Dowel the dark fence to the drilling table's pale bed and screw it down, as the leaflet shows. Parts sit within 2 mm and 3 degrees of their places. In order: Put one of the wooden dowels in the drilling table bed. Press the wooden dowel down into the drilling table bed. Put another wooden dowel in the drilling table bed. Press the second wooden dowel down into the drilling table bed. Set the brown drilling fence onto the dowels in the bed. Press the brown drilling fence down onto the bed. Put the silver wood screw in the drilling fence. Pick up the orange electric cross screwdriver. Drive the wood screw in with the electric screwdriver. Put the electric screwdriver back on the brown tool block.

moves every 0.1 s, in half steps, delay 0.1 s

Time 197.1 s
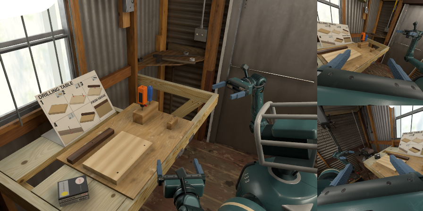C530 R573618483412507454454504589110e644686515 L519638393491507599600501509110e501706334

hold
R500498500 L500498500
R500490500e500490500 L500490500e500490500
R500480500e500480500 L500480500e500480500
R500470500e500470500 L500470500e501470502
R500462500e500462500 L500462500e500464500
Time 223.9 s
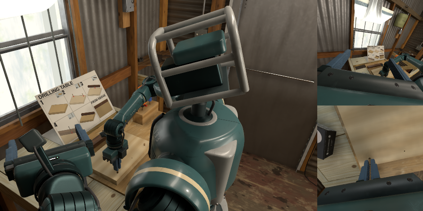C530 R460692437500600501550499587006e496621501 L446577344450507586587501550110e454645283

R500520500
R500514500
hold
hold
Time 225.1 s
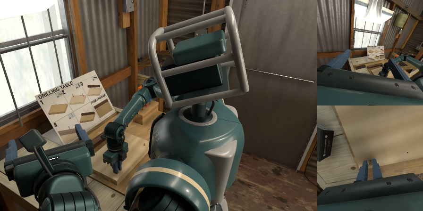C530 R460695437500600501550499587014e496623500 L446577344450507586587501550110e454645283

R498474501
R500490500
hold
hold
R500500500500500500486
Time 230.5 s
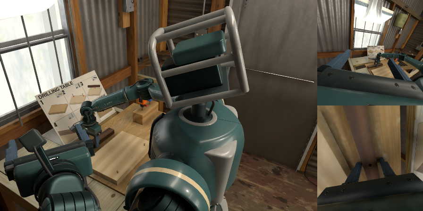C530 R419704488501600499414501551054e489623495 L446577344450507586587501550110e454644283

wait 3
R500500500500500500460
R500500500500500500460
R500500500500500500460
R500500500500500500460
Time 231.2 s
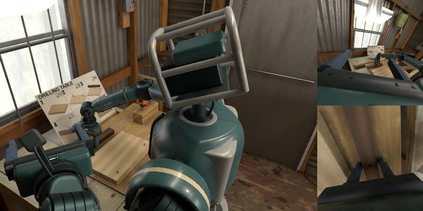C530 R419704489501600499414501551045e489623495 L446577344450507586587501550110e454644283

R500500500500500500462
hold
R502486499
R506460498
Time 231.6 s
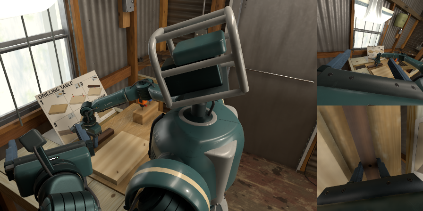C530 R419704489501600499414501551038e489623495 L446577344450507586587501550110e454644283

R524438491
R554430479
R582440468500498500500e570454554
R596456461500496500500e575462550
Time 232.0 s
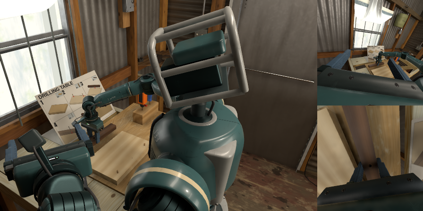C530 R425693487500600500414500551038e495617501 L445577344450507586587501550110e454645283

R604474453e572472543
R607486450500498500500
R604496447
R597504445
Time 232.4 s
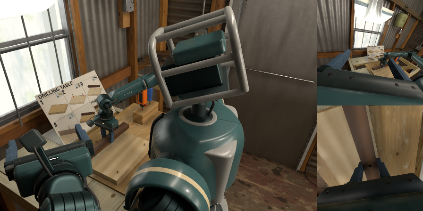C530 R445687477499600500413499549038e510611510 L446577344450507586587501550110e454645283

R580514452
R556522463
R533522479
hold
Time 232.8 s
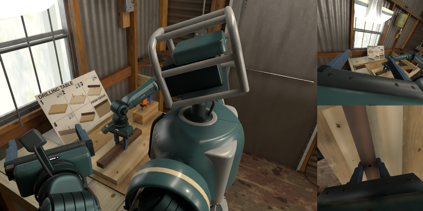C530 R462689468499600500413499549038e518612513 L446577344450507586587501550110e454644283

hold
hold
R499498498
hold
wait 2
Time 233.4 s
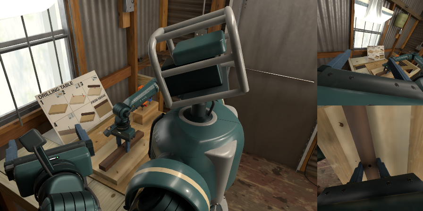C530 R463691467499600500413499549038e519613513 L446577344450507586587501550110e454645283

R514500492
R528500485500498500500
R540502480
R543502477
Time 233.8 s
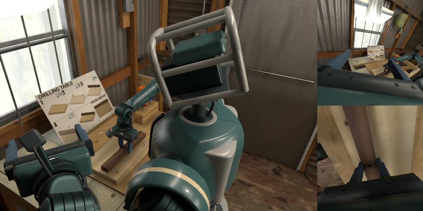C530 R467691465499600500412499548038e520613513 L446577344450507586587501550110e454645283

R537502479
R528500485
hold
R506498498
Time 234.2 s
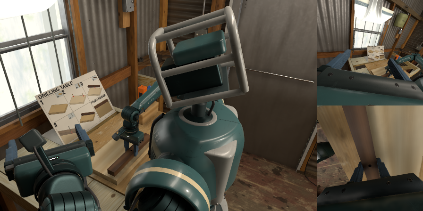C530 R473691461499600500412499548038e523614514 L446577344450507586587501550110e454645283

hold
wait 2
R500504500502500499500
R500508500
R500512500e490500495
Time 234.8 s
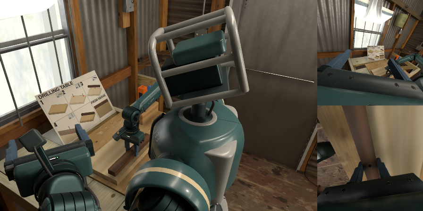C530 R474692461499600500412499548038e523614514 L446577344450507586587501550110e454645283

R500514500e493496498
R500516500e495504498
R500520500e496508500
R500524500
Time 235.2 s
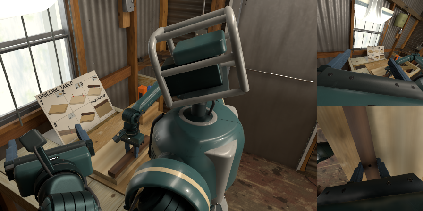C530 R474694461500600500412500548038e522614513 L446577344450507586587501550110e454645283

R500528500
R501528502
hold
hold
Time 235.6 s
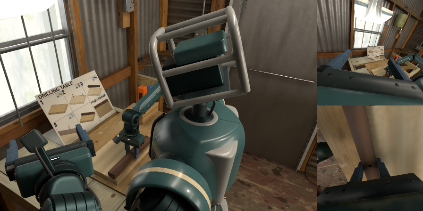C530 R474695461500600500412500548038e521615513 L446577343450507586587501550110e454645284

hold
R501534502
R501542502
R501540502
R501536502
